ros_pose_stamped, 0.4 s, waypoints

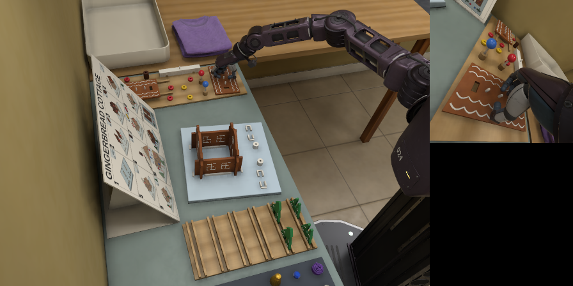R 542 -504 864, 0 0 -100, 100 -7 0, 15, tips 14 18 91, 15 55 92, 5 37 62, -8 34 55, -18 32 50. Base. Camera 617 494 1750, -4 -62 -79, -100 0 5
pose: {position: {x: 0.5423, y: -0.5041, z: 0.8645}, orientation: {x: 0.730, y: 0.683, z: 0.001, w: 0.001}}
gripper: {position: 0.0154}
thumb: {thumb_x: 0.0140, thumb_y: 0.0178, thumb_z: 0.0910}
index: {index_x: 0.0151, index_y: 0.0546, index_z: 0.0918}
middle: {middle_x: 0.0051, middle_y: 0.0370, middle_z: 0.0621}
ring: {ring_x: -0.0080, ring_y: 0.0335, ring_z: 0.0553}
little: {little_x: -0.0176, little_y: 0.0325, little_z: 0.0498}
base: {forward: 0.0000, left: 0.0000, turn_left: 0.000}

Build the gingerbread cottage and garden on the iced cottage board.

pose: {position: {x: 0.5425, y: -0.5042, z: 0.8645}, orientation: {x: 0.730, y: 0.683, z: 0.001, w: 0.001}}
gripper: {position: 0.0065}
thumb: {thumb_x: 0.0144, thumb_y: 0.0243, thumb_z: 0.0905}
index: {index_x: 0.0140, index_y: 0.0536, index_z: 0.0916}
middle: {middle_x: 0.0051, middle_y: 0.0360, middle_z: 0.0621}
ring: {ring_x: -0.0091, ring_y: 0.0335, ring_z: 0.0553}
little: {little_x: -0.0176, little_y: 0.0335, little_z: 0.0498}
base: {forward: 0.0001, left: 0.0000, turn_left: 0.000}
